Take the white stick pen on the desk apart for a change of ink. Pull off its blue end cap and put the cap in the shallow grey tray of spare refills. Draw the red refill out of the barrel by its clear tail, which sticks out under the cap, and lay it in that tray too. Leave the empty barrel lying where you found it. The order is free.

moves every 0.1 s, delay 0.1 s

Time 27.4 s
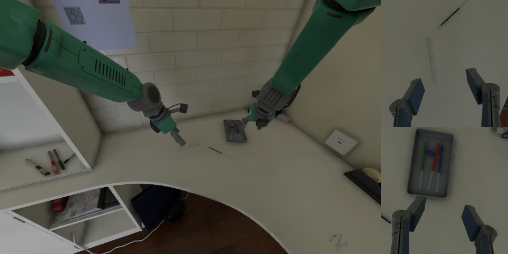C539 R566591366506590544599501484054e556471296 L488592351541589519540501408062e429491286

R500497499499500500540 L498497498499500499540
R499498499500500500540 L499498499500500499522
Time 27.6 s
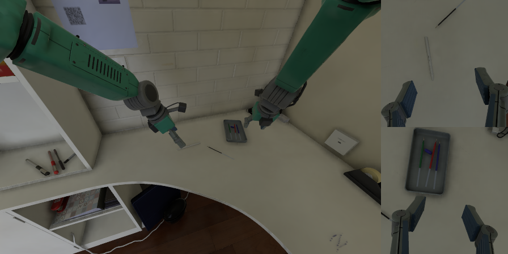C539 R567589365507590544599500484061e555470294 L488591350541589518539501408095e428489284

R500498499501500500532 L500498499500500500500
hold
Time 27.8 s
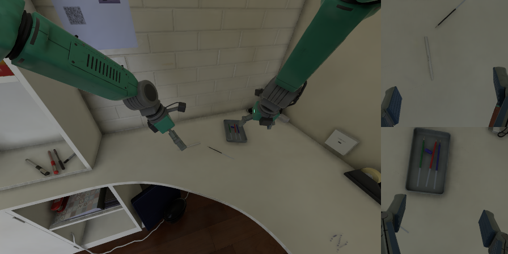C539 R567589365507590543599500484101e555470294 L488591350542589518539500408116e428489284

R500498499500500500500
hold
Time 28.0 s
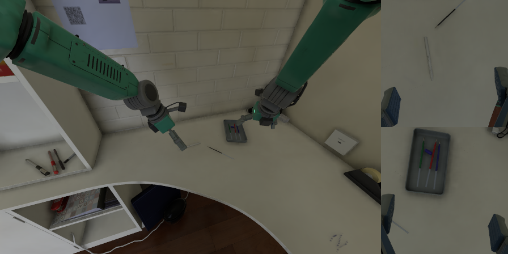C539 R567589365507590544599500484116e556470294 L488591350542589518539500408116e428489284

hold
hold
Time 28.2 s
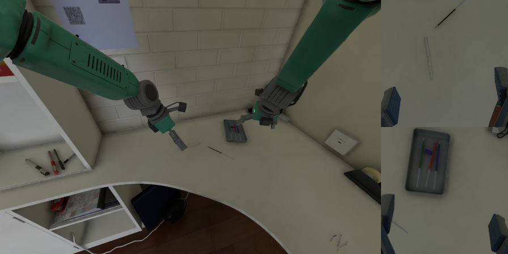C539 R567589365507590544599500484116e556470294 L488591350542589518539500408116e428489284

hold
hold
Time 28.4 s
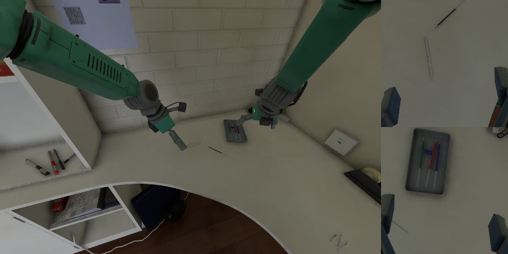C539 R567589365507590544599500484116e556470294 L488591350542589518539500408116e428489284

hold
hold
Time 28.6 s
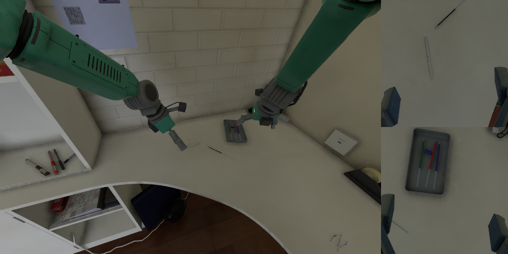C539 R567589365507590543599500484116e556470294 L488591350542589518539500408116e428489284

hold
hold
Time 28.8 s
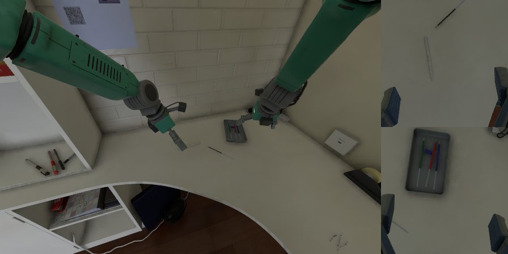C539 R567589365507590543599500484116e556470294 L488591350542589518539500408116e428489284

hold
hold
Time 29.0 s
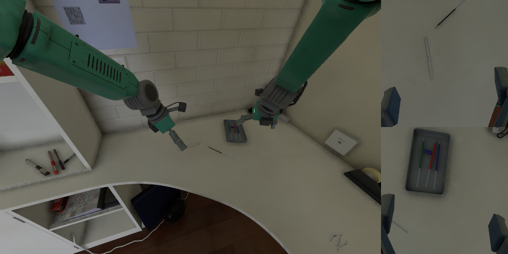C539 R567589365507590543599500484116e556470294 L488591350542589518539500408116e428489284

done
